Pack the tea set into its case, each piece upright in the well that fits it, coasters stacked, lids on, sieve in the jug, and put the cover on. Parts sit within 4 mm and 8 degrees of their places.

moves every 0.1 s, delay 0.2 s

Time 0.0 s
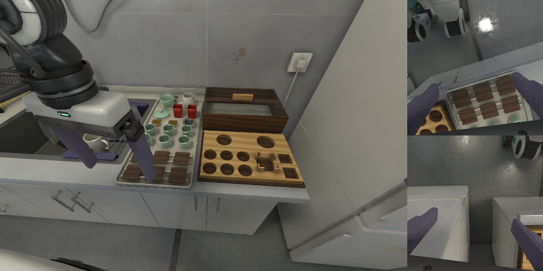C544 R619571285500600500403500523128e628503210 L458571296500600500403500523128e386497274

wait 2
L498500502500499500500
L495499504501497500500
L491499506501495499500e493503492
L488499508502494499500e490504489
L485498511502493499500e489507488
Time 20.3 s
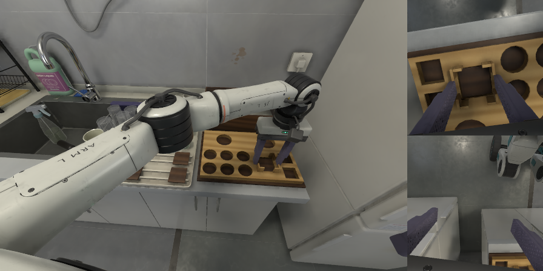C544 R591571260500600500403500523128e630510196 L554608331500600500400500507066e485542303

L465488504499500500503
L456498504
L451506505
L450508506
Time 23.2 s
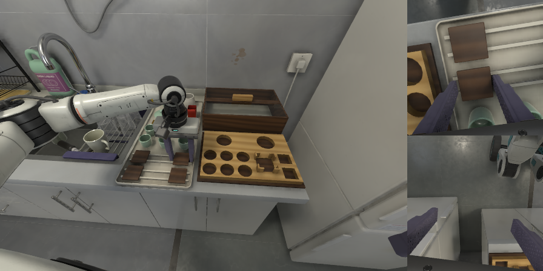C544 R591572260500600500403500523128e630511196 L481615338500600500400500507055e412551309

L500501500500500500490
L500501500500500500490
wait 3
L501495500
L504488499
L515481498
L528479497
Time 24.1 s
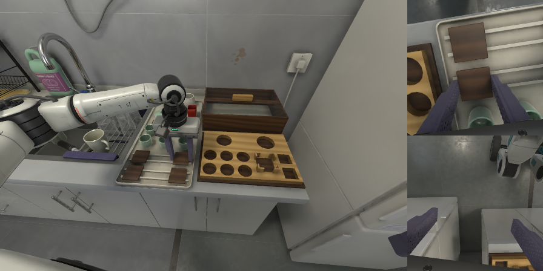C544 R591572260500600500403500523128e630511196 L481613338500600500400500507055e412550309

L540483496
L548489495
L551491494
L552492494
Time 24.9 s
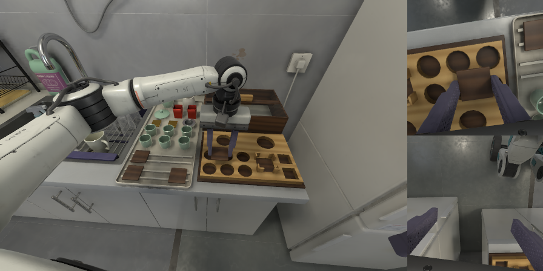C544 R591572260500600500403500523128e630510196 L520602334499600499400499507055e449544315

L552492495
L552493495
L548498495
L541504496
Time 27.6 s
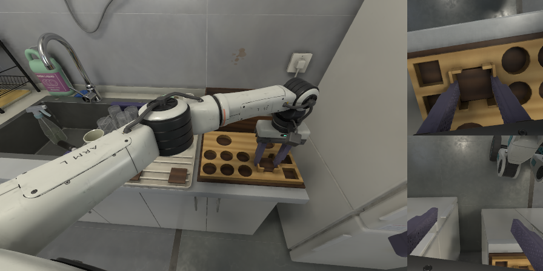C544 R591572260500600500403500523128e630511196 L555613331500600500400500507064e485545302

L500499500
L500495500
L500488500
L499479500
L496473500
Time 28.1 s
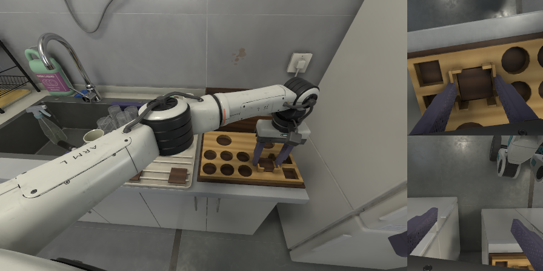C544 R591572260500600500403500523128e630511196 L555611331500600500400500507066e485544302

L484476498
L470484496500500500503
L458495495
L451503494e447511521
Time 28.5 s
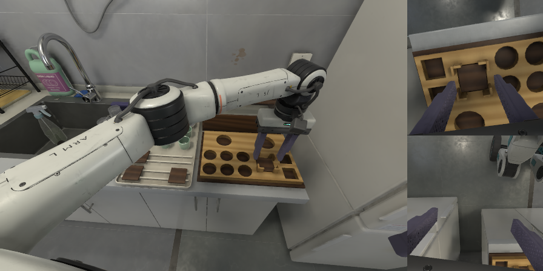C544 R591572260500600500403500523128e630511196 L550601330500600501400500507066e476540308

L449507493e446515515
L449508493
L449508493
L448510493
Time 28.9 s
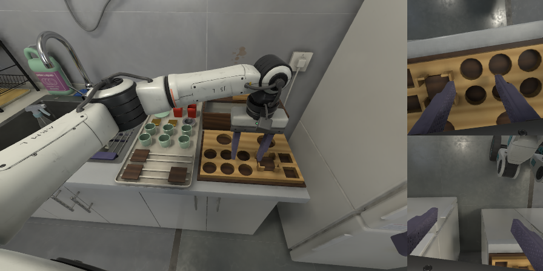C544 R591572260500600500403500523128e630511196 L529602327501600501400501507069e452545315

L449509494
L449508493
L448508493
L449508493
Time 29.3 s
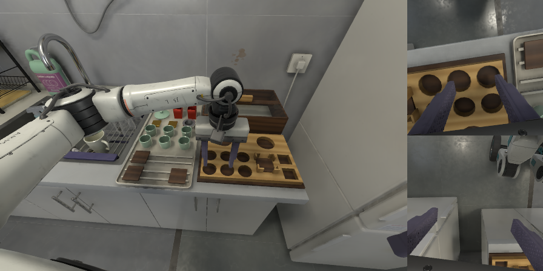C544 R591572260500600500403500523128e630511196 L507606325501600501400501507069e430549314

L453508494
L459507495
L471505496
L483503497
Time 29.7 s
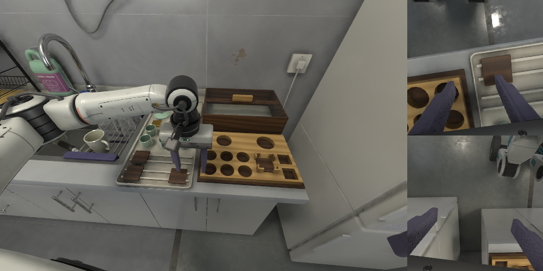C544 R591572260500600500403500523128e630511196 L486609322500600501400500507069e410550308

L492502499
hold
L500500500
hold
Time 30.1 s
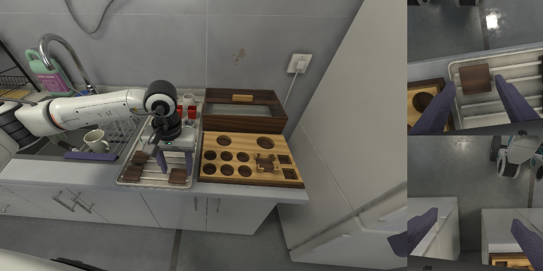C544 R591572260500600500403500523128e630511196 L479610321500600501400500507069e406550306

L500501500500499500500
L500505500
L500510500
L500512500
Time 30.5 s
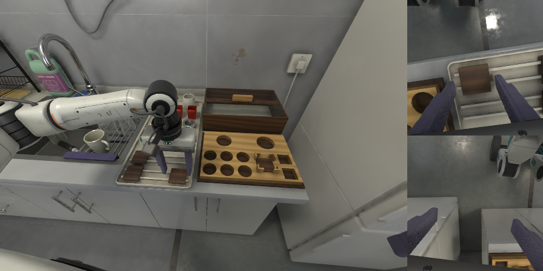C544 R591572260500600500403500523128e630511196 L479611321500600500400500507069e406550306

L500512500500500500460
L500508500500500500460
L500503500500500500460
hold
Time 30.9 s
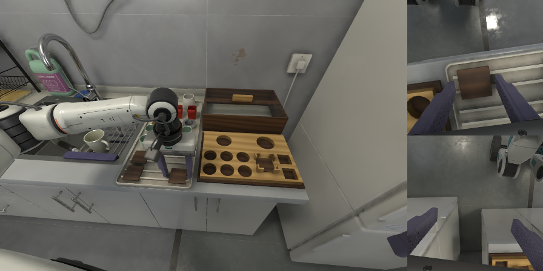C544 R591572260500600500403500523128e630511196 L479616321500600500400500506069e406552306

L500500500500500500460
L500500500500500500490
L500500500500500500490
L500500500500500500490
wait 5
L501494500
L503487500
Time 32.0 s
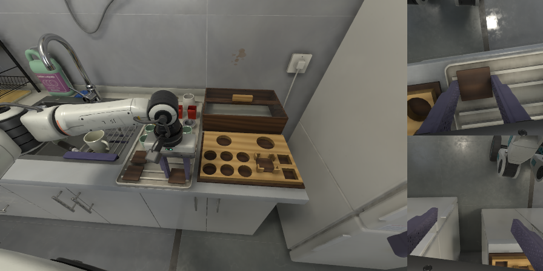C544 R591572260500600500403500523128e630511196 L479616321500600500400500506055e406552306

L514480502
L526478503
L539482505
L548488506
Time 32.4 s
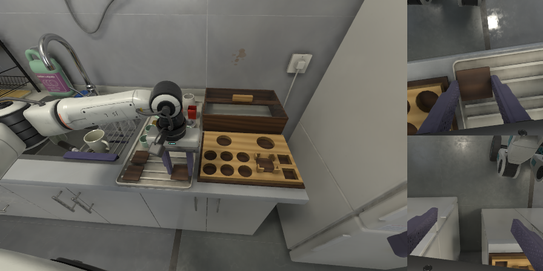C544 R591572260500600500403500523128e630511196 L485608322500600500400500506055e412550309

L553491507
L554493508
L554493508
L553493508
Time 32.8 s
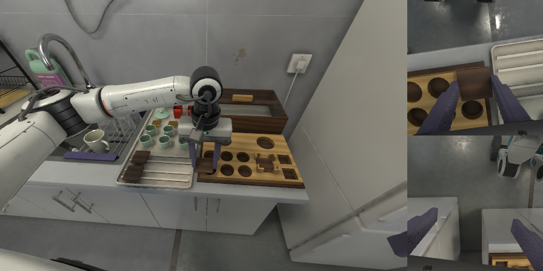C544 R591572260500600500403500523128e630511196 L507604325499600499400499506055e434547315

L553493508
L554493507
L554493508
L553494508
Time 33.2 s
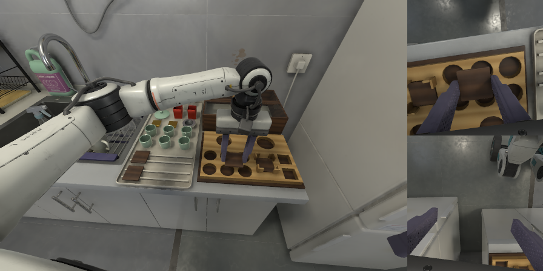C544 R591572260500600500403500523128e630511196 L531601328499600499400499506055e458543314

L549498508
L543504507
L527510505
L510513503502499499500
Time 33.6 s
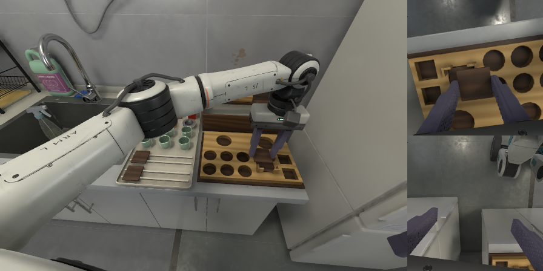C544 R591572260500600500403500523128e630511196 L552600331499600499400499506055e483539304

L501509503
L500503501
hold
hold
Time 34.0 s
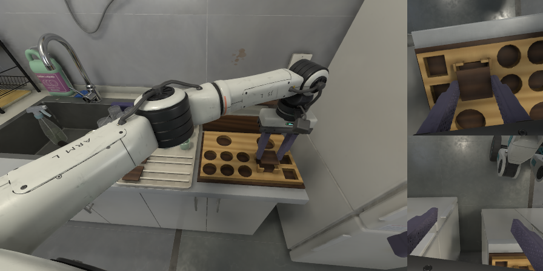C544 R591572260500600500403500523128e630511196 L555603331500600501400500505055e485541302

L500504500500501500500
L500508499
L500511499500501500500
L499512500
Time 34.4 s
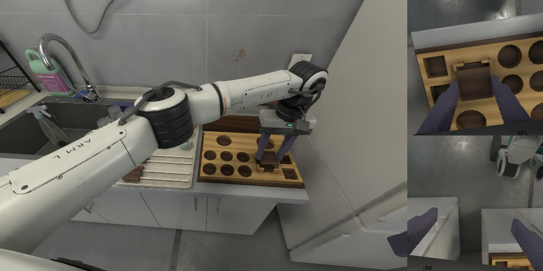C544 R591572260500600500403500523128e630511196 L555605331500600501400500506055e485541302

L499512500
L500512500
L500511500
L500508500
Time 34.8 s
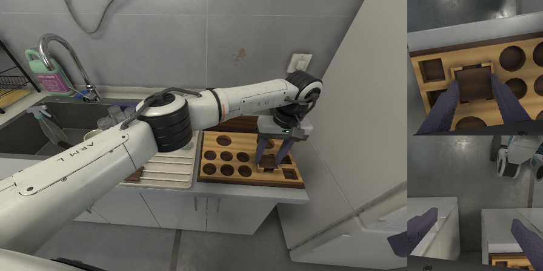C544 R591572260500600500403500523128e630511196 L554610331500600501400500507055e485544302

L500504500
hold
hold
L500500500500500500511
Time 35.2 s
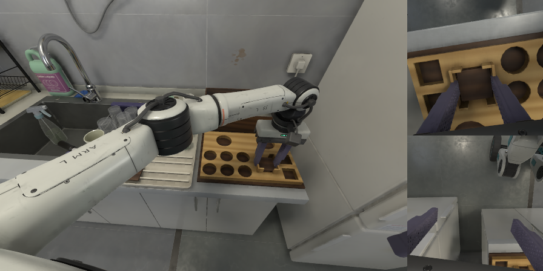C544 R591572260500600500403500523128e630511196 L554613331500600501400500507055e485545302

hold
hold
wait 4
L500494500
L500487500
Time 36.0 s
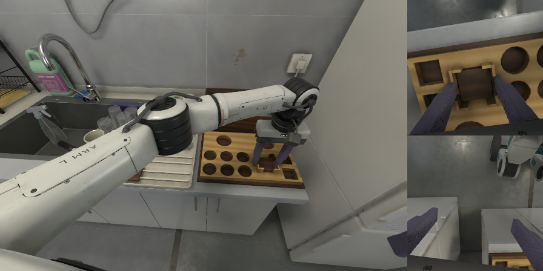C544 R591572260500600500403500523128e630511196 L554613331500600501400500507066e485545302

L499478501
L496473501
L483476502
L467484502499500500503
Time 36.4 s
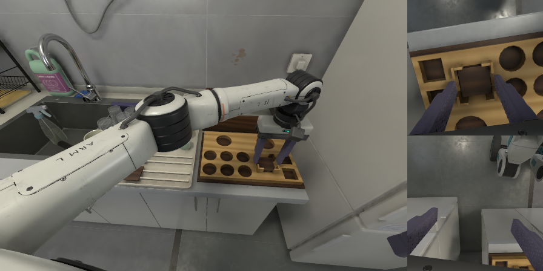C544 R591572260500600500403500523128e630511196 L554606331500600501400500507066e484541303

L455494505
L450502505
L448506504e447513515
L447507504e450512511
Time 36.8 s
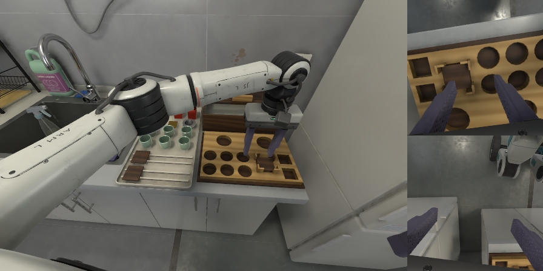C544 R591572260500600500403500523128e630511196 L539600332501600501400500507068e464541312

L447507505
L447507505
L447507505
L448507505
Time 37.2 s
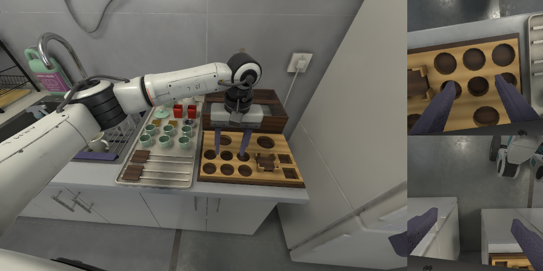C544 R591572260500600500403500523128e630511196 L516601334501600501400501507069e441544315

L448506505
L447506505
L447506505
L448505505
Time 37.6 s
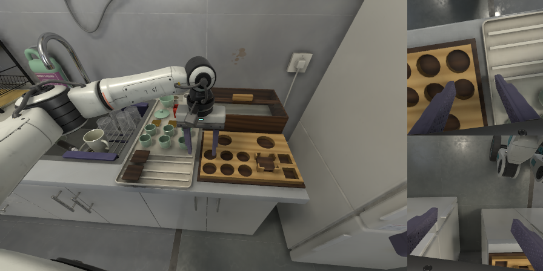C544 R591572260500600500403500523128e630511196 L493604337501600501400501507069e420546312

L449506505
L449506505
L448505505
L448505505
